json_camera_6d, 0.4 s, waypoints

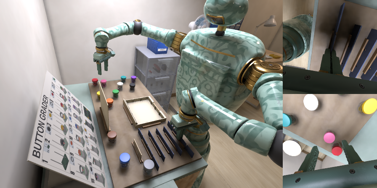R -242 -146 949, -9 83 55, -37 48 -79, 58. L 172 190 678, -9 83 55, -92 14 -37, 2. Base. Camera 552, 9 -83 -55
{"right": {"position": [-0.242, -0.146, 0.949], "rotation": [0.923, 0.275, -0.269, -0.374, 0.481, -0.793], "gripper": 0.058}, "left": {"position": [0.172, 0.190, 0.678], "rotation": [0.384, 0.542, -0.748, -0.919, 0.144, -0.368], "gripper": 0.002}, "base": [0.000, 0.000, 0.000]}

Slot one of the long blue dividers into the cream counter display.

{"right": {"position": [-0.242, -0.147, 0.950], "rotation": [0.925, 0.266, -0.270, -0.370, 0.481, -0.795], "gripper": 0.058}, "left": {"position": [0.170, 0.170, 0.669], "rotation": [0.383, 0.543, -0.747, -0.919, 0.147, -0.365], "gripper": 0.004}, "base": [0.000, 0.000, 0.000]}
